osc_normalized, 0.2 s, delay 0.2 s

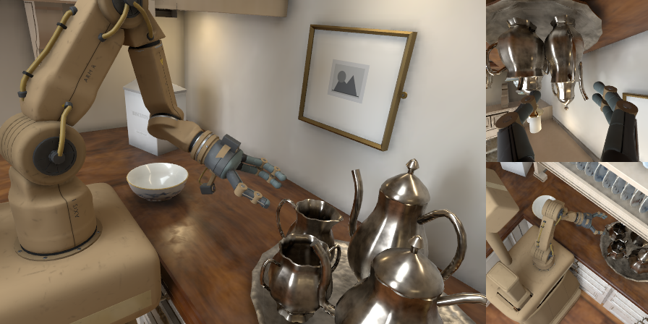R 379 -122 1065, 51 -76 -39, 83 56 0, 73, tips 0 -45 122, 10 43 124, -10 43 124. Camera 32 -499 1341, 55 73 -41, 81 -58 6

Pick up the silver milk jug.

[0.012, -0.017, -0.019, -0.042, -0.027, -0.014, -0.39, 0.000, 0.000, 0.000, 0.000, 0.000, 0.000, 0.000, 0.000, 0.000]
